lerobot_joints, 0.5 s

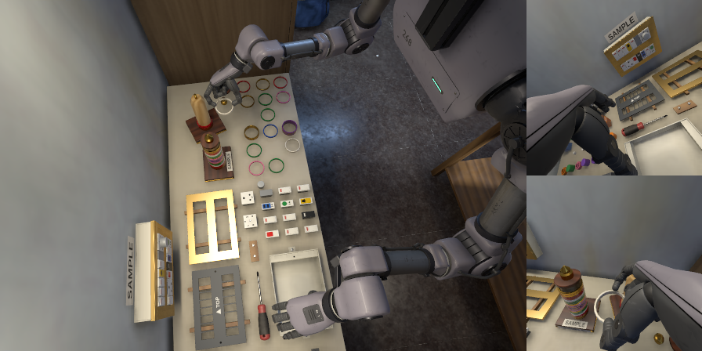R joints -10 16 114 21 -60 37, 457 -284 217, 13 47 -87, 93 -36 -5, 32, tips 15 15 112, 24 78 114, 5 45 64, -12 42 57, -28 40 52. L joints -9 25 121 18 -73 13, 433 359 258, 0 0 -100, -100 0 0, 96, tips 15 12 123, 26 -105 124, 5 -106 125, -16 -106 122, -40 -102 103. Torso joints 720. Base. Camera 505 304 1062, -11 -34 -93, -95 30 0
{"right_j1.pos": -9.7, "right_j2.pos": 15.5, "right_j3.pos": 113.6, "right_j4.pos": 21.5, "right_j5.pos": -60.0, "right_j6.pos": 37.2, "right_grip.pos": 33, "right_thumb_x.pos": 14.6, "right_thumb_y.pos": 14.7, "right_thumb_z.pos": 112.5, "right_index_x.pos": 23.6, "right_index_y.pos": 78.0, "right_index_z.pos": 114.1, "right_middle_x.pos": 5.0, "right_middle_y.pos": 44.8, "right_middle_z.pos": 64.3, "right_ring_x.pos": -11.7, "right_ring_y.pos": 42.1, "right_ring_z.pos": 57.3, "right_little_x.pos": -27.6, "right_little_y.pos": 39.6, "right_little_z.pos": 52.2, "left_j1.pos": -9.0, "left_j2.pos": 25.2, "left_j3.pos": 120.9, "left_j4.pos": 18.1, "left_j5.pos": -72.8, "left_j6.pos": 13.3, "left_grip.pos": 100, "left_thumb_x.pos": 15.0, "left_thumb_y.pos": 12.0, "left_thumb_z.pos": 123.1, "left_index_x.pos": 25.9, "left_index_y.pos": -105.4, "left_index_z.pos": 124.4, "left_middle_x.pos": 5.0, "left_middle_y.pos": -106.2, "left_middle_z.pos": 125.3, "left_ring_x.pos": -16.1, "left_ring_y.pos": -106.3, "left_ring_z.pos": 121.7, "left_little_x.pos": -39.7, "left_little_y.pos": -102.0, "left_little_z.pos": 103.2, "t1.pos": 719.8, "forward.pos": 0.0, "left.pos": 0.0, "turn_left.pos": 0.0}

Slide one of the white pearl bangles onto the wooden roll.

{"right_j1.pos": 1.5, "right_j2.pos": 19.3, "right_j3.pos": 103.2, "right_j4.pos": 16.1, "right_j5.pos": -60.4, "right_j6.pos": 51.0, "right_grip.pos": 17, "right_thumb_x.pos": 17.0, "right_thumb_y.pos": 31.6, "right_thumb_z.pos": 108.6, "right_index_x.pos": 22.6, "right_index_y.pos": 62.1, "right_index_z.pos": 109.1, "right_middle_x.pos": 5.0, "right_middle_y.pos": 44.9, "right_middle_z.pos": 63.2, "right_ring_x.pos": -11.6, "right_ring_y.pos": 42.8, "right_ring_z.pos": 56.1, "right_little_x.pos": -27.6, "right_little_y.pos": 40.6, "right_little_z.pos": 50.7, "left_j1.pos": -9.0, "left_j2.pos": 25.2, "left_j3.pos": 120.9, "left_j4.pos": 18.0, "left_j5.pos": -72.9, "left_j6.pos": 13.2, "left_grip.pos": 100, "left_thumb_x.pos": 15.0, "left_thumb_y.pos": 12.0, "left_thumb_z.pos": 123.1, "left_index_x.pos": 25.9, "left_index_y.pos": -105.4, "left_index_z.pos": 124.4, "left_middle_x.pos": 5.0, "left_middle_y.pos": -106.2, "left_middle_z.pos": 125.3, "left_ring_x.pos": -16.1, "left_ring_y.pos": -106.3, "left_ring_z.pos": 121.7, "left_little_x.pos": -39.7, "left_little_y.pos": -102.0, "left_little_z.pos": 103.2, "t1.pos": 719.8, "forward.pos": 0.0, "left.pos": 0.0, "turn_left.pos": 0.0}
